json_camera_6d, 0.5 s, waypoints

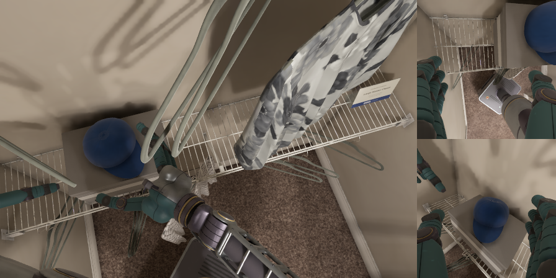R -242 80 940, -77 -41 50, 54 -83 15, 202, tips 0 -119 232, 37 117 235, 0 117 235, -37 117 235. L -593 181 970, 12 1 99, 96 -26 -12, 202, tips 0 120 232, 37 -116 234, 0 -117 235, -37 -116 235. Camera 2308, -1 -36 -93
{"right": {"position": [-0.242, 0.080, 0.940], "rotation": [-0.348, -0.385, -0.855, 0.542, -0.827, 0.152], "gripper": 0.202, "thumb": [0.000, -0.119, 0.232], "index": [0.037, 0.117, 0.235], "middle": [0.000, 0.117, 0.235], "ring": [-0.037, 0.117, 0.235]}, "left": {"position": [-0.593, 0.181, 0.970], "rotation": [-0.262, -0.964, 0.038, 0.957, -0.265, -0.118], "gripper": 0.202, "thumb": [0.000, 0.120, 0.232], "index": [0.037, -0.116, 0.234], "middle": [0.000, -0.117, 0.235], "ring": [-0.037, -0.116, 0.235]}}

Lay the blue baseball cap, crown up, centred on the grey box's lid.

{"done": true}
